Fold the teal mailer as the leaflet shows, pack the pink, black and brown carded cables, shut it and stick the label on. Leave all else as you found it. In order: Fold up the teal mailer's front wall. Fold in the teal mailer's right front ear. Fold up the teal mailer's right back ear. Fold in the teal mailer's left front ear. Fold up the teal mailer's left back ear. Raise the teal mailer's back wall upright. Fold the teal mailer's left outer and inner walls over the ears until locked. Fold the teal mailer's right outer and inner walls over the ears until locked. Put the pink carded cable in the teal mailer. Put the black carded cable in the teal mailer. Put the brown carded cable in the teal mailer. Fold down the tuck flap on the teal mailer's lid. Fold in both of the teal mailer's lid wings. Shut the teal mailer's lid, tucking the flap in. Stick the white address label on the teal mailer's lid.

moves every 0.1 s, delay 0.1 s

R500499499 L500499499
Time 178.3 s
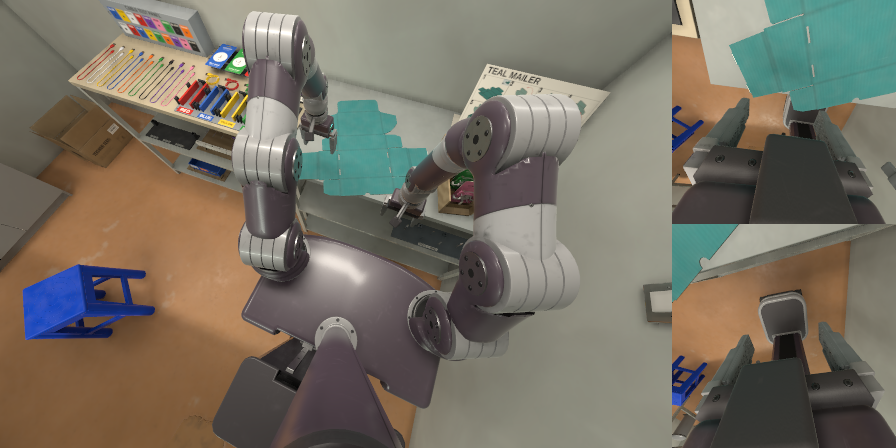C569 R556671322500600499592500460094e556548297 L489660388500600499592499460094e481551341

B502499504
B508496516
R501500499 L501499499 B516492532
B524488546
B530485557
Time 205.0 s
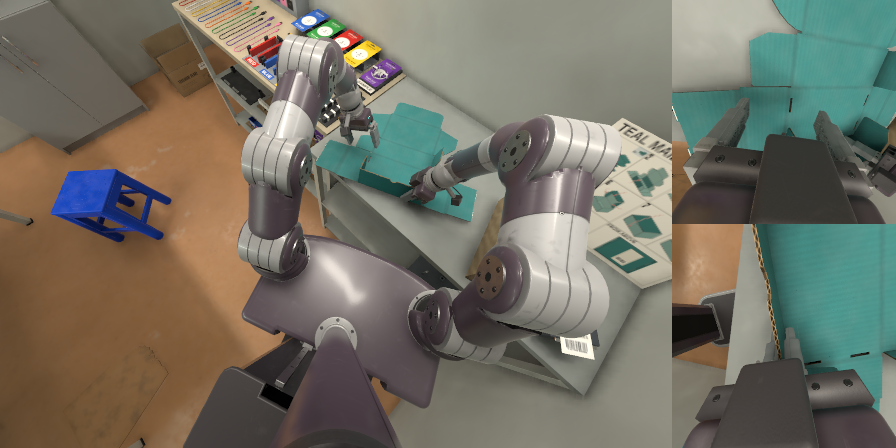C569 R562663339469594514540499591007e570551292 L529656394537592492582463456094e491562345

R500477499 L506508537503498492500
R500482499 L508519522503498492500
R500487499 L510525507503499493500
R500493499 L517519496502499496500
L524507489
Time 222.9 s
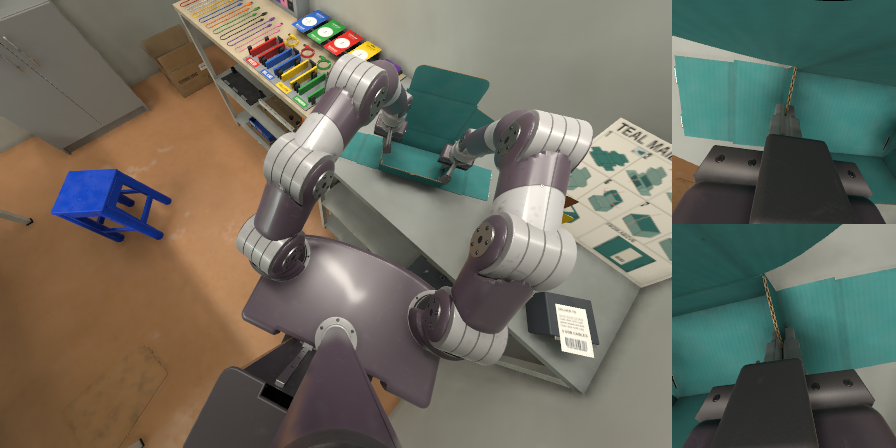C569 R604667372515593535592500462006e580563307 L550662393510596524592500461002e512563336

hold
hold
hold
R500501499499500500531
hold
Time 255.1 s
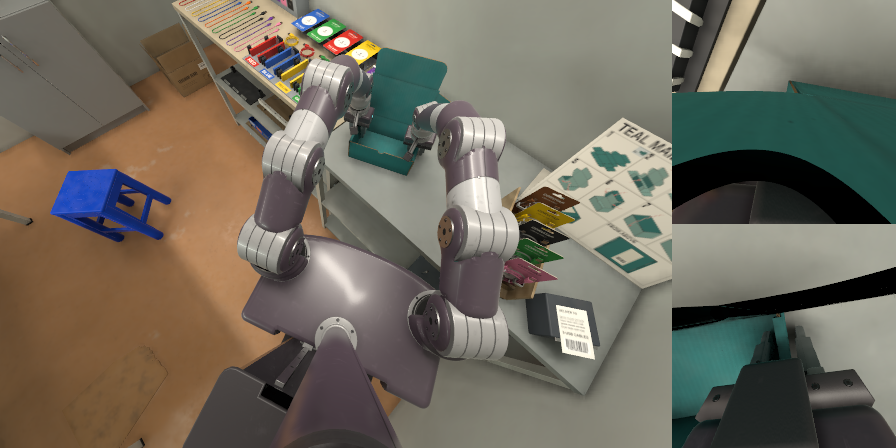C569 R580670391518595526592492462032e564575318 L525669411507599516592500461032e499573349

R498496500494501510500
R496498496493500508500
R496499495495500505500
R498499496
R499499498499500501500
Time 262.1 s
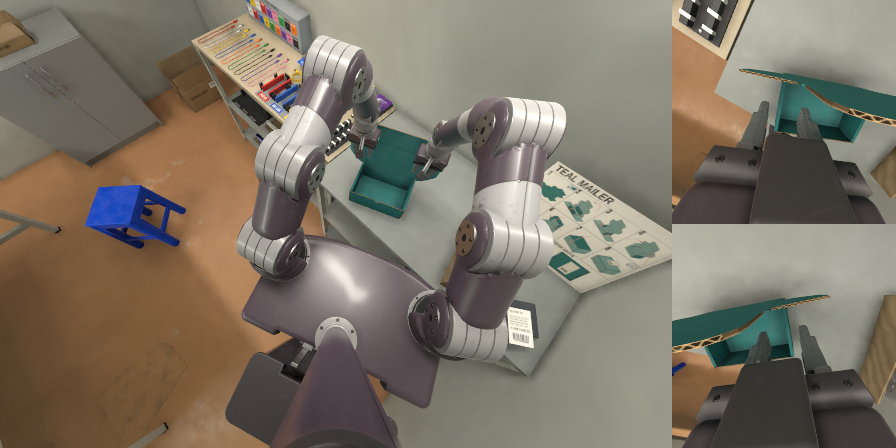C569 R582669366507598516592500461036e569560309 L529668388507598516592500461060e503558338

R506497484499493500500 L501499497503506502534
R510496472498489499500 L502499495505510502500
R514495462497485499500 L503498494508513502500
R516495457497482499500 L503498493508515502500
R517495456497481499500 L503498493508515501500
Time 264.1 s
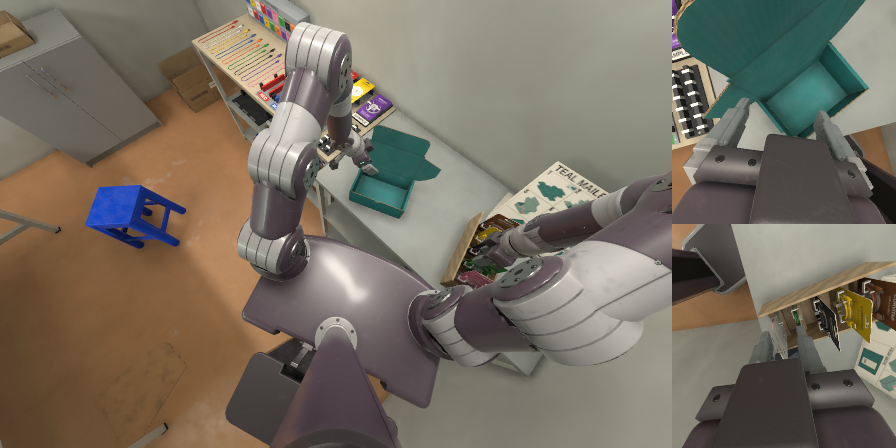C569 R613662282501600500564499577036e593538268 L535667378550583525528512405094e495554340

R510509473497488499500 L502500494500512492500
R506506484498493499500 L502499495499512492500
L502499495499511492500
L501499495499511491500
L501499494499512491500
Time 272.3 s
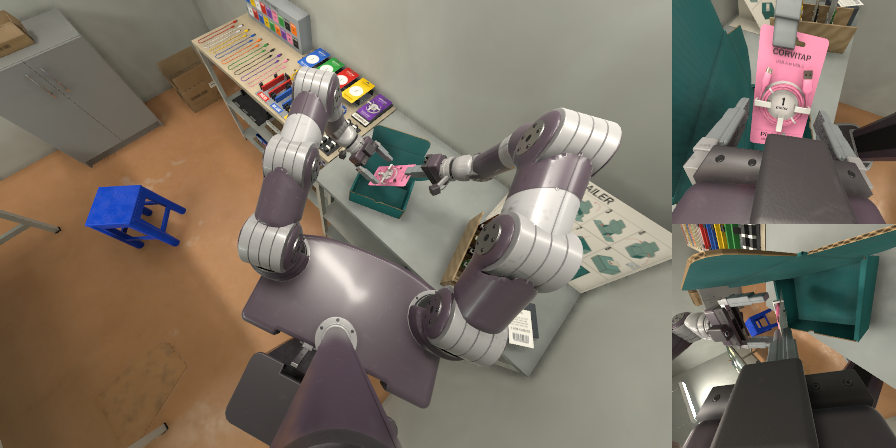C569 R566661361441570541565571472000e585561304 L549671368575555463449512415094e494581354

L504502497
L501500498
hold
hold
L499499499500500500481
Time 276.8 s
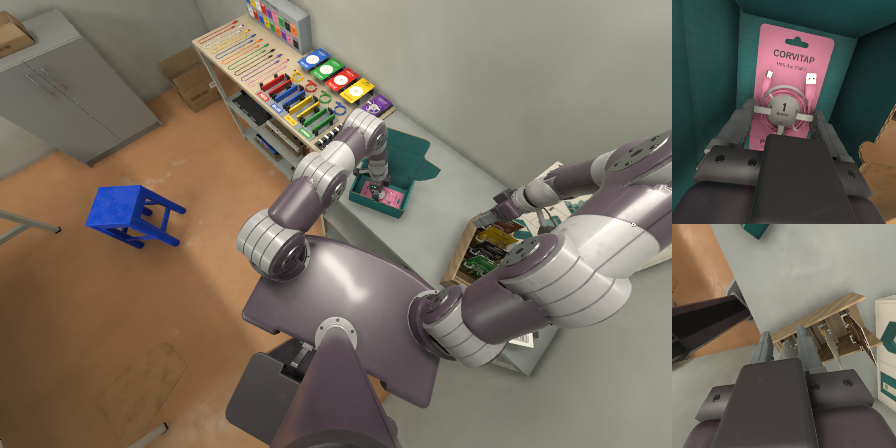C569 R618659312480598500578516561035e598547283 L551714370520598492460500408079e518598346

R521506478500485490500
R522507479500485490500
R522509480500485489500
R518510482500486490500
R513508485500489492500
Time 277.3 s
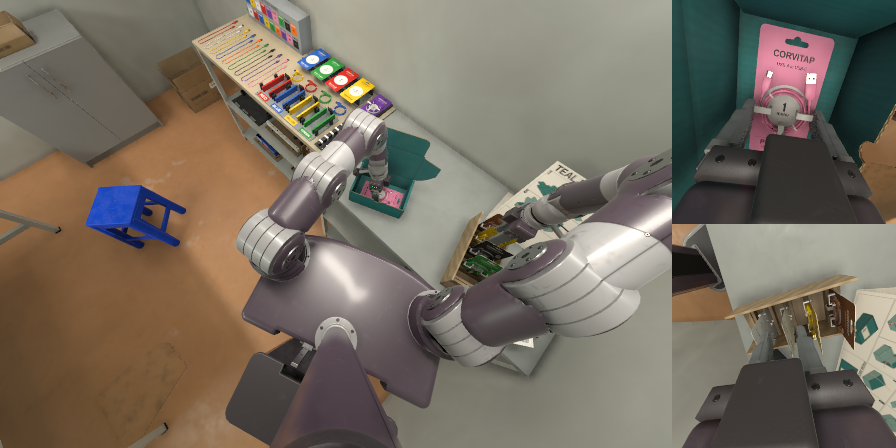C569 R630663301498600498560503580035e601547279 L551714370520598492460500408079e518598346

R507504491500493495500
R502501496
R500500499
hold
hold
hold
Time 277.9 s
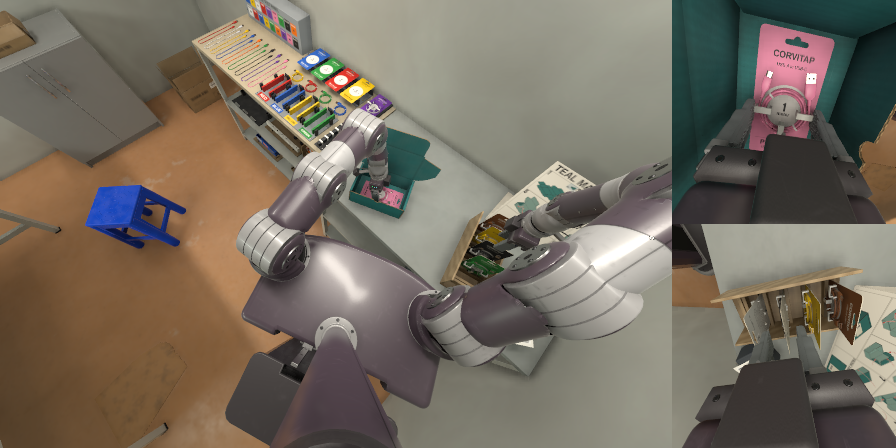C569 R632665298503600498555500583035e601547278 L551714370520598492460500408079e518598346

hold
R498499500
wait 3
R495503503 L499503499500500500515
R492508506500501500500 L499501499
R492516505e506509512 L499489499e500500499
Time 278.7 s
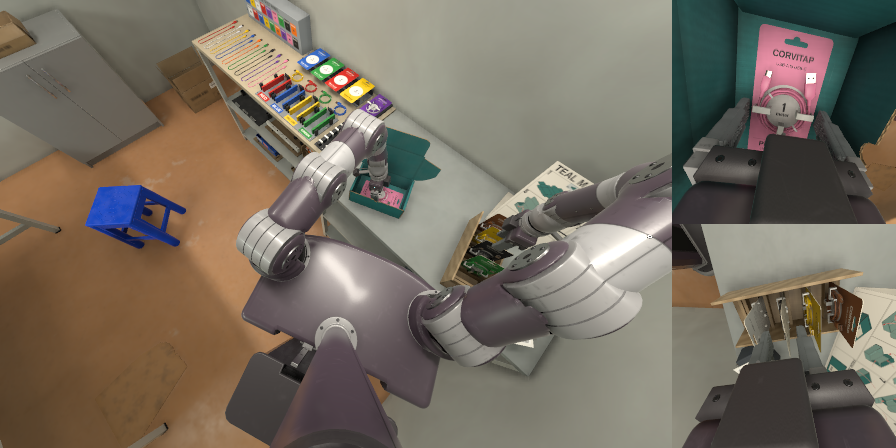C569 R630667300503600497556501583035e601548279 L551715369519598492460500408094e518598346

R494523502501501500500 L498475498
R496521500 L498461497
R498515499 L498452496
R499507499 L498447497
R498502499 L497450497
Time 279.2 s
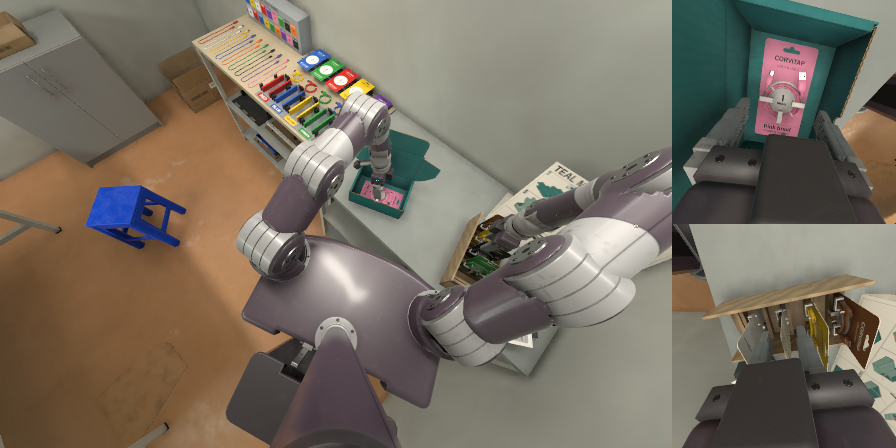C569 R629677300502600498556500583035e605555283 L550695369520598493461501408094e516580342

L498468498
hold
hold
hold
hold
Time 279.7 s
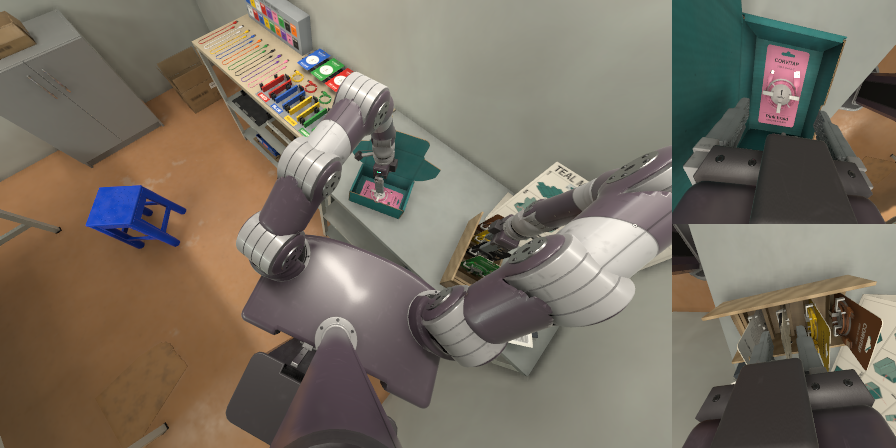C569 R629677300503600498556500583035e605555283 L551688368520598492460500408094e515574340

L498499499
L497498499
hold
R499499499 L497499500
L498500500
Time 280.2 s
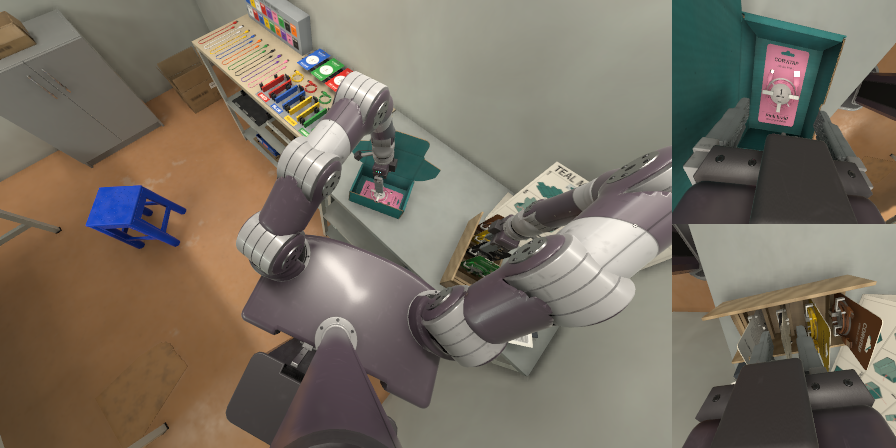C569 R629677300503600498556500583035e605555283 L550687368519598492460500408094e515574341

hold
hold
R498499499500500500465 L497496499499501497500
L494492499498502493500
L492488499496503488500
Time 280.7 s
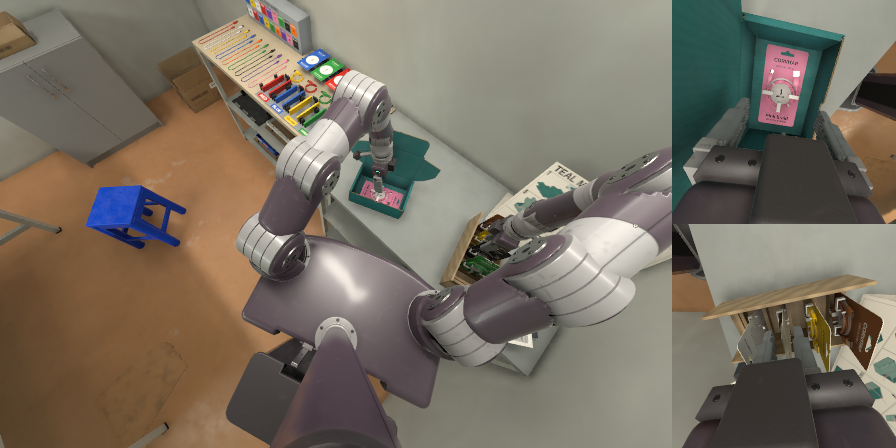C569 R629677300502600498556500583001e605555283 L549686368524597490459501409094e512572342

R498497499 L490486500495504485500
R498488499 L490484500495504484500
R498475499 L489484500494504483500
R498462498 L489484499494504483500
R497452499 L490484499494504483500
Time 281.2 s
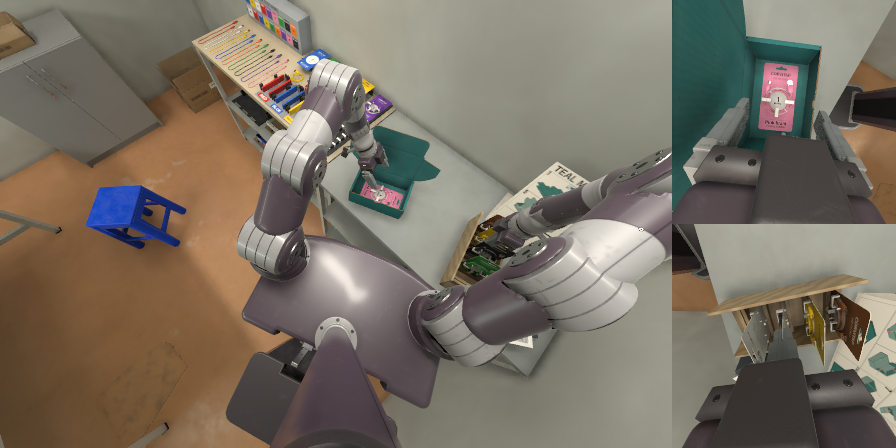C569 R629667300503600499556500583000e601548279 L545678368550584478454505411094e499571346

R495449502 L490484499494504484500
R489453506 L490485500495504484500
R476470515 L491485500495504483500
R462488524 L491486499494504484500
R456498528 L492488500495503487500
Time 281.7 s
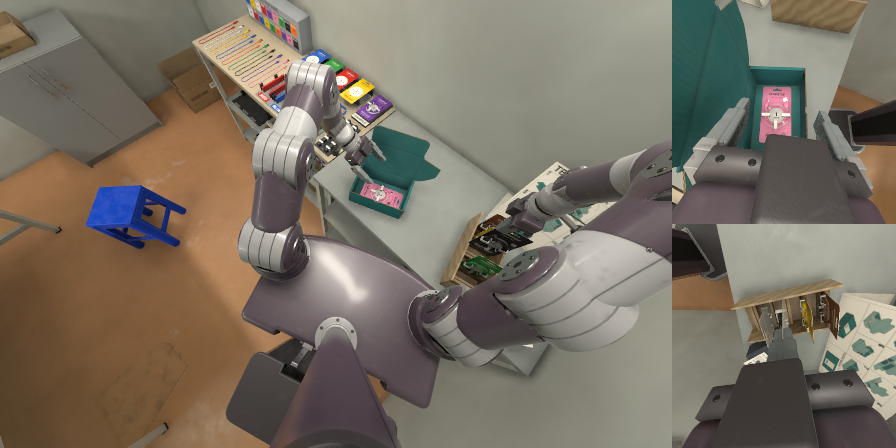C569 R620649307503600498556500583000e587537276 L540670369571562467450511414094e489575352

R456500528500501501500 L494491500497502490500
R466502524500507505500 L497495498498501495500
R476504520500512509500 L499498498
R482505518500515511500
R483505518500516511500
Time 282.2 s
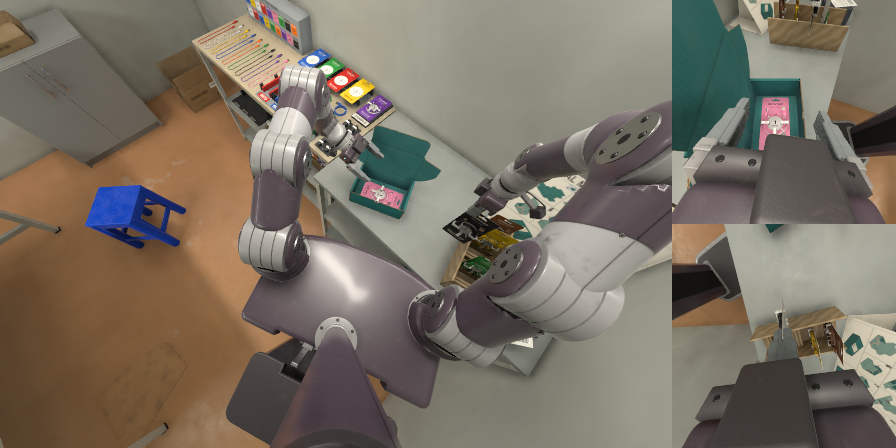C569 R603650319493600497568507573000e583539283 L539667369576554464450512414094e487577353

R483505518500516511500 L500499499
R482505519500516510500
R481505519500516510500
R482505518500516511500
R483505517500516511500
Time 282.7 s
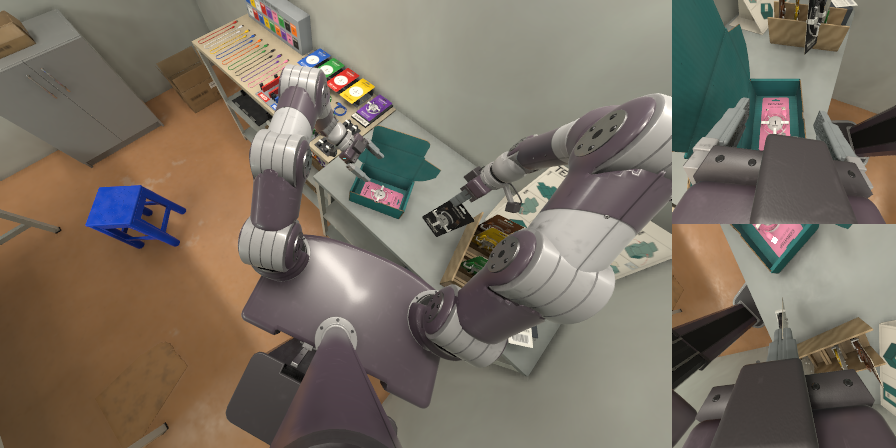C569 R594653329474597501584522550000e585544289 L539667369575554463450512414094e487577353

R483504518500516511500
R482504518500516510500
R482505518499516510500
R482505518499516510500
R482505518500516511500
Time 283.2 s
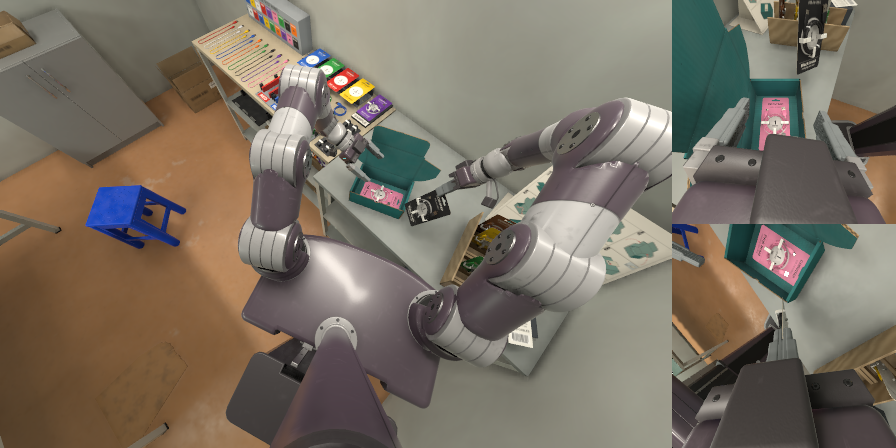C569 R585656339458590510589539523000e587550295 L539667369575555463450512414094e487577353

R483505518500516511500
R483505518500516511500
R482505518500516510500
R482504518500516510500
R483504518500516510500
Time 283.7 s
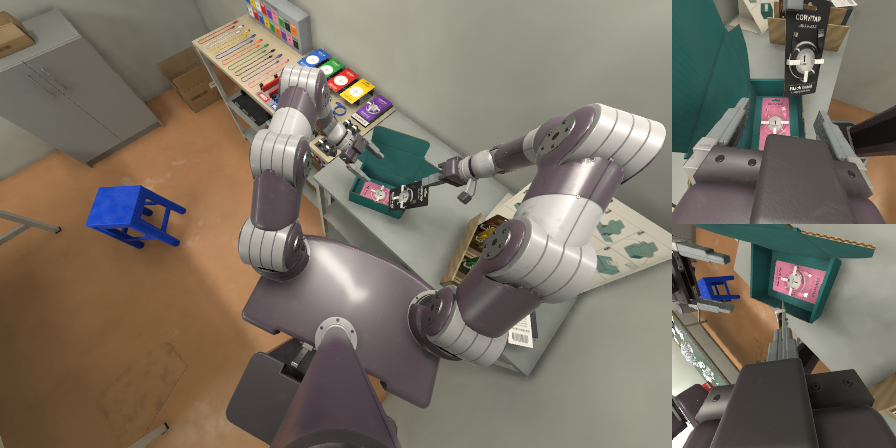C569 R575658350447581523583555497000e587555299 L539667369575555463450512414094e487577353

R483505518499516511500
R482505518499516511500
R483505517500516510500
R486504513500513508500
R490502509500509506500
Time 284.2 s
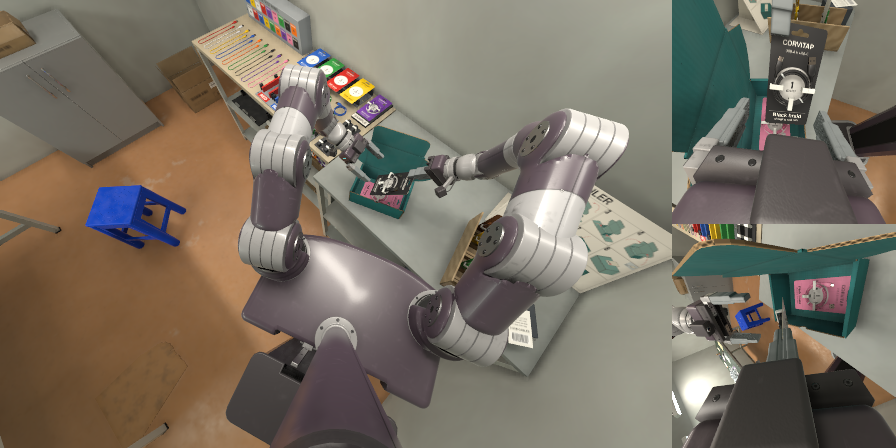C569 R567661359442572538568569475000e585560303 L539667369575555463450512414094e487577353

R495501504500505503500
R498500500500502501500
R500499499
hold
hold
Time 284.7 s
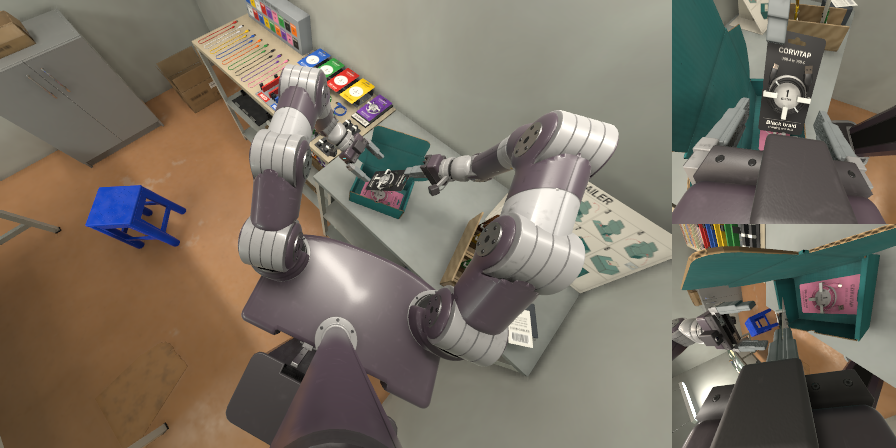C569 R566662361442570540565570472000e585561304 L539667369575554463450512414094e487577353

hold
L501499498
R500500498 L502500498
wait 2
R500499499
hold
L501500497
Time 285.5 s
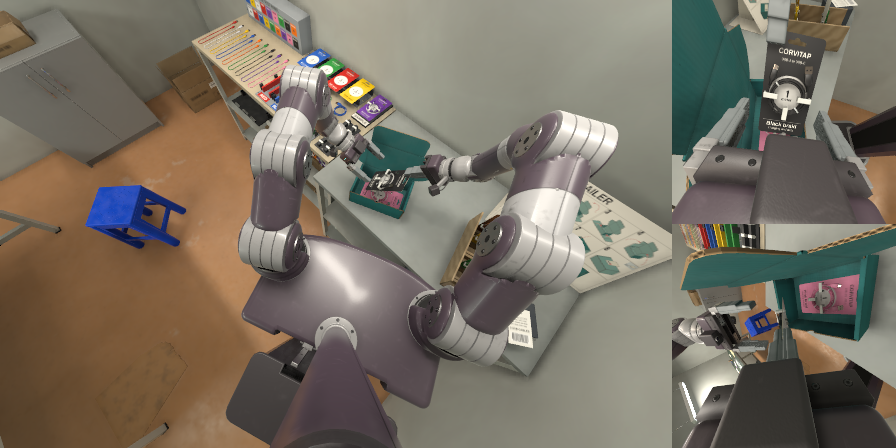C569 R566662360442570540565570472000e585561304 L539668369575555463450512414094e487578353

L503502495
L507506493
L510509491
L512510490
L513510490500499500500
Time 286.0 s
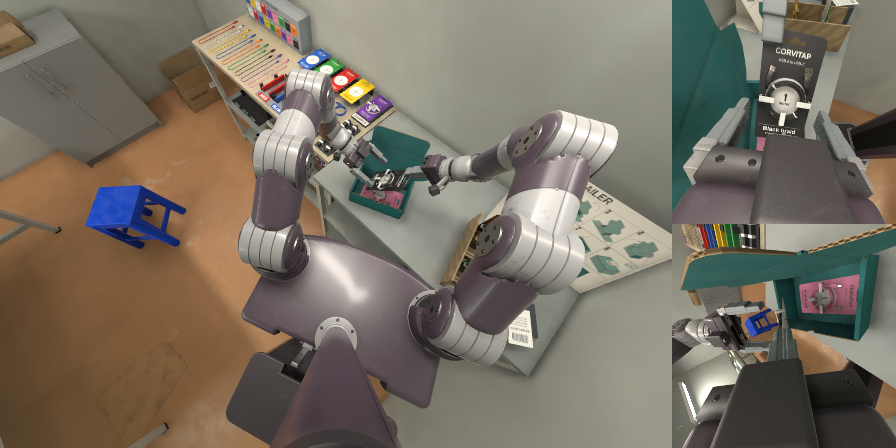C569 R566662360442570540565570472000e585561304 L544671365575554463450512415094e490580353

L512508492
L510506494
L506504496
hold
hold
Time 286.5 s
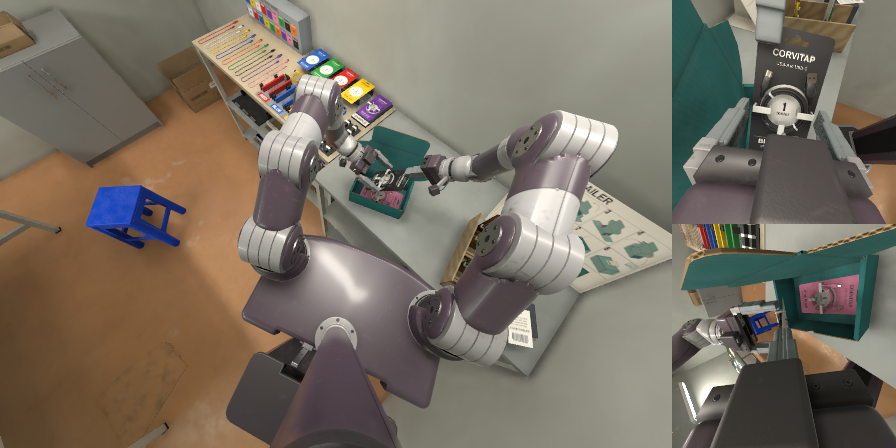C569 R566662360442570540565570472000e585561304 L548675363576555464450512414094e494582352

hold
hold
L500499499500500500481
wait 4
L499499498500500500493
L499499498500500500504
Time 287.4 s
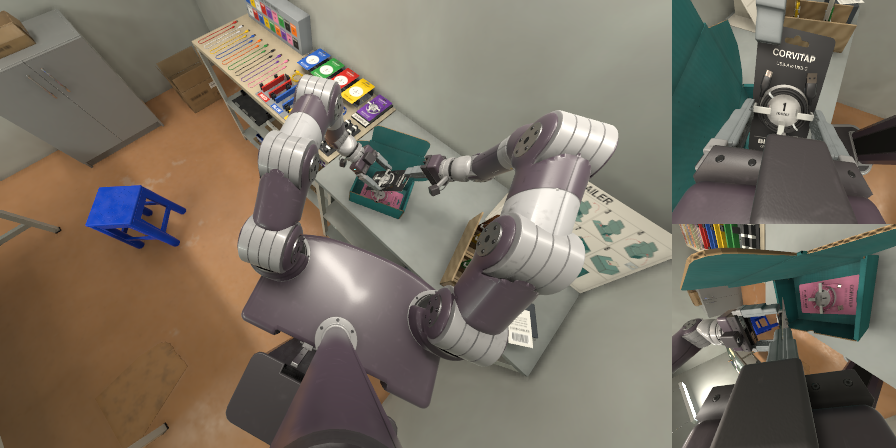C569 R566662360442570540565570472000e585561304 L548675363576555464450512414081e494582352

hold
L500499499
hold
hold
R500499499501500500535
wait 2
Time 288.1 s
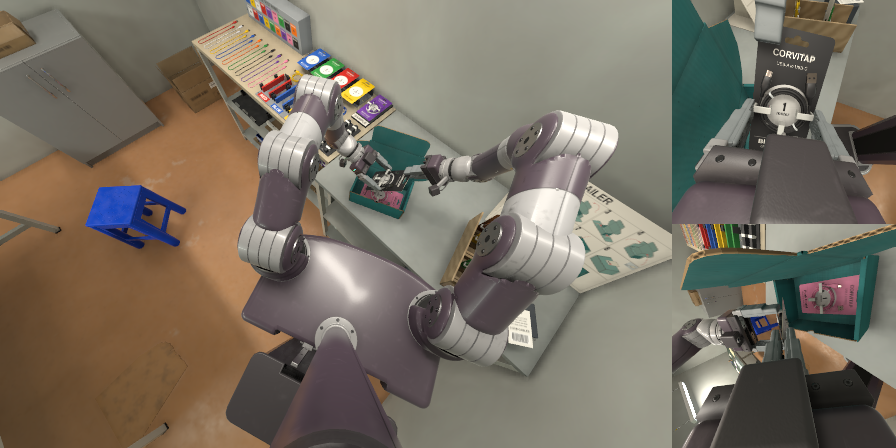C569 R566662360441570541565571472036e585561304 L548675363576555464450512414080e494582352

hold
R500498498
R505493495
R510488492
R512485491
R511485490
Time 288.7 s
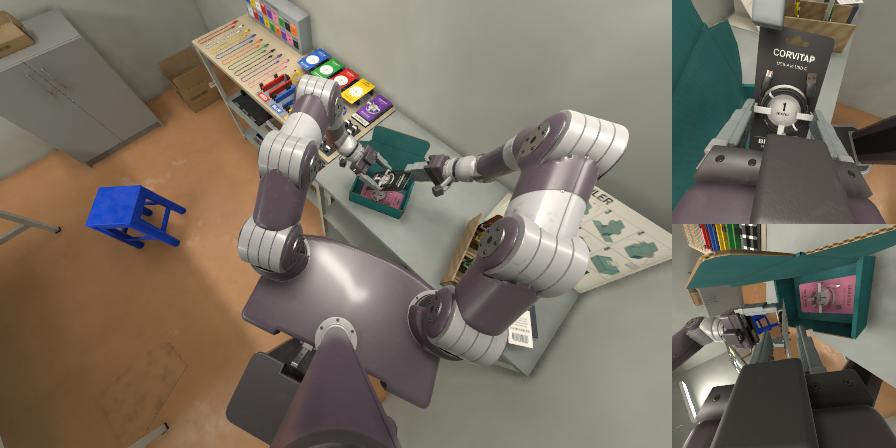C569 R569658358441570541565571472035e586558301 L548675363576554464450512414079e494582352

R511485490 L500503500501499503500
R511487491 L500509502503498508500
R513492492500497498500 L500515503505498513500
R515498492500493496500 L500519504506497516500
R520502490501489493500 L500521504506496517500
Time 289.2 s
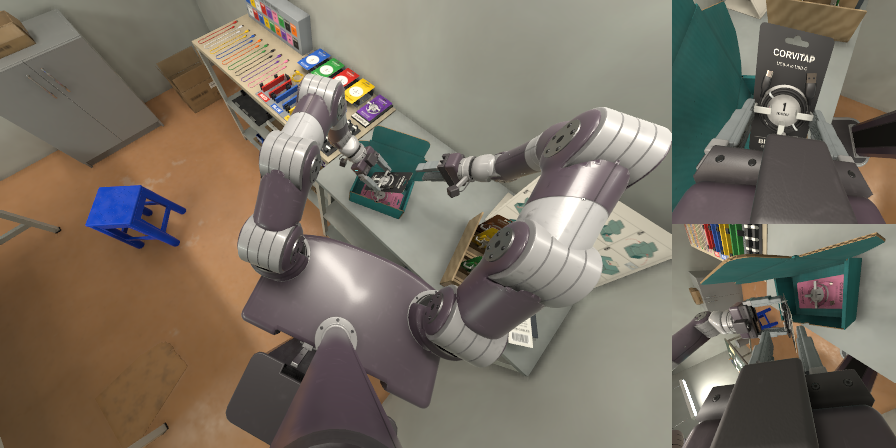C569 R576653354442571539567569475035e590554297 L548680364568566468451509413079e498581351

R525503488502486490500 L500521505506495518500
R528503487502485489500 L500520505507496518500
R529503487503485488500 L500520504507496518500
R528503486503485488500 L500521503506496518500
R528503486503485488500 L500521504506496517500
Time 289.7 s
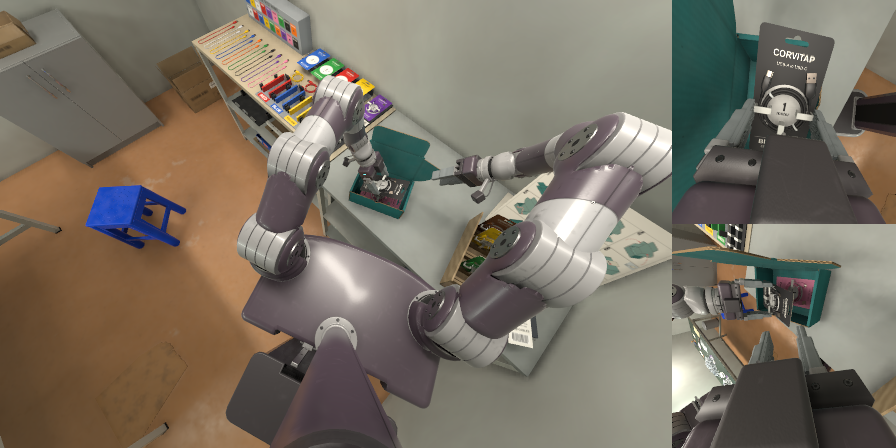C569 R590654348447580528583556497035e594555294 L548692367544588481455503411079e507581347

R528503487503486488500 L500521505506496517500
R528503487503486488500 L500520505506496516500
R528503487503485487500 L500520504505498511500
R528503487503485487500 L499520504503499505500
R527503487502486487500 L498518502
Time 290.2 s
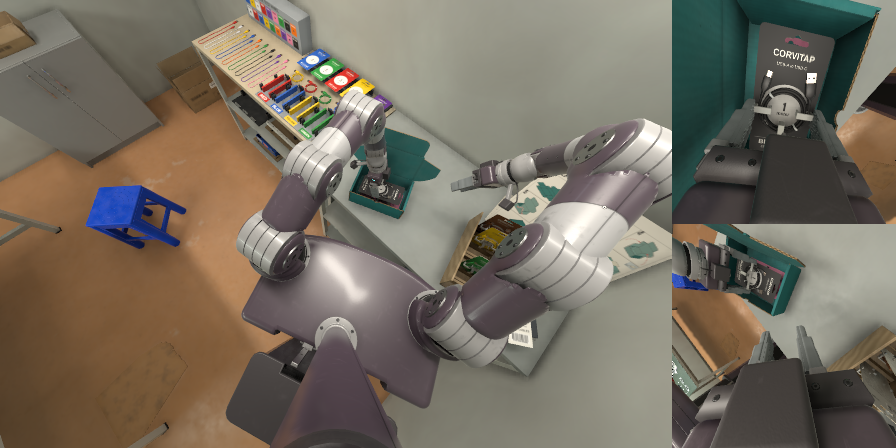C569 R605657341459589520590537524035e598555292 L548704370520598492460500409079e516589345

R527502487502486487500 L498514500
R528502487501486487500 L499510499
R528503487501486488500 L499507499
R528503487500486488500 L499504499
R528503487499486488500
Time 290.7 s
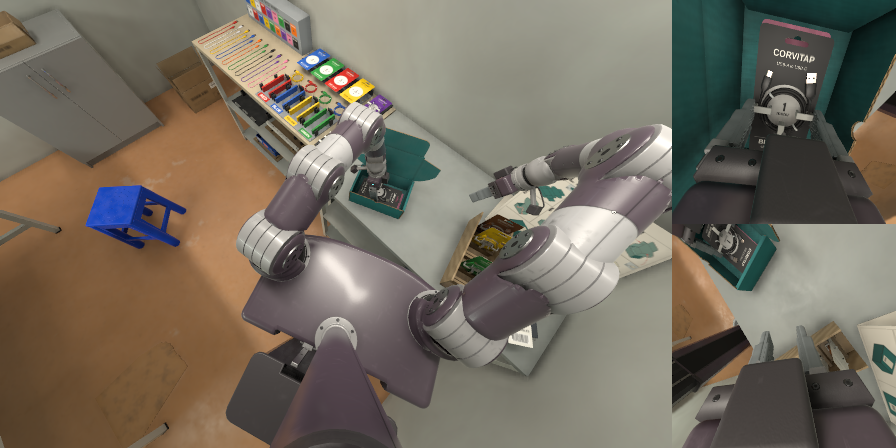C569 R621659334474596513586516548035e601555289 L548711370520598492460501408079e516594346

R528503488499485489500 L498502500
R528503488498485489500
R527504488497486489500
R527506488497486490500 L498501499
R526508488496485490500
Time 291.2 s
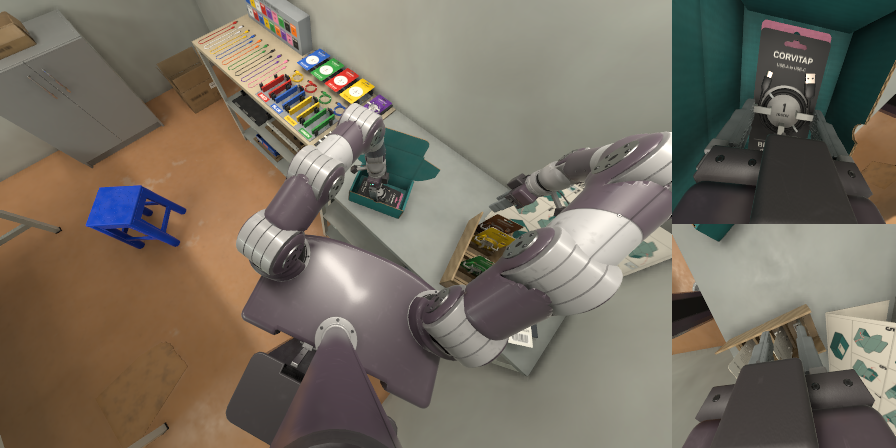C569 R637661327491599505572503570035e604557289 L548711370520598492460501408079e516594346

R525509488496485491500
R519508491496488493500
R513506494497492495500
R506503497498496497500
R501500498
